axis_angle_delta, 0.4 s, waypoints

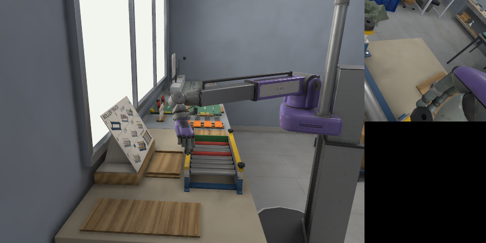R 535 579 164, 1 -1 -100, -62 79 -2, 23, tips 14 29 121, 24 66 123, 6 68 122, -8 29 64, -17 31 56. Base. Camera 220 1639 633, 29 -91 -29, -95 -31 1

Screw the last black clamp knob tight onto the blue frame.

position: -0.6 3.6 -1.4; rotation: 0.14 0.01 0.99 3.2; gripper: 0.8; thumb: 0.1 1.6 -0.5; index: -0.1 -0.8 -0.2; middle: 0.0 -0.8 -0.3; ring: 0.0 0.0 -0.1; little: 0.1 0.0 0.1
base: 0.0 0.0 0.0
